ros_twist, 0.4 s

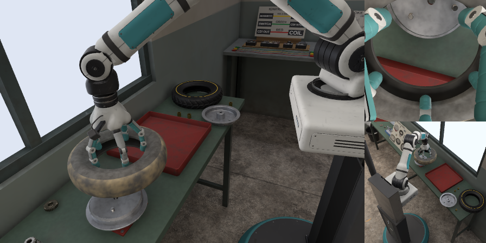R 639 261 188, 0 0 -100, 70 -71 0, 123, tips 0 -68 148, 65 -21 150, 41 57 150, -41 57 150, -66 -21 150. Base. Camera 289 758 611, 26 -82 -51, -96 -26 -6

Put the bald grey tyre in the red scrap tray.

twist: {linear: {x: -0.003, y: -0.231, z: 0.002}, angular: {x: 0.00, y: 0.01, z: 0.33}}
gripper: {position: 0.158}
thumb: {thumb_x: 0.000, thumb_y: -0.002, thumb_z: 0.000}
index: {index_x: 0.000, index_y: 0.000, index_z: 0.000}
middle: {middle_x: 0.000, middle_y: 0.000, middle_z: 0.000}
ring: {ring_x: 0.000, ring_y: 0.000, ring_z: 0.000}
little: {little_x: 0.000, little_y: 0.000, little_z: 0.000}
cmd_vel: {linear: {x: 0.000, y: 0.000}, angular: {z: 0.000}}
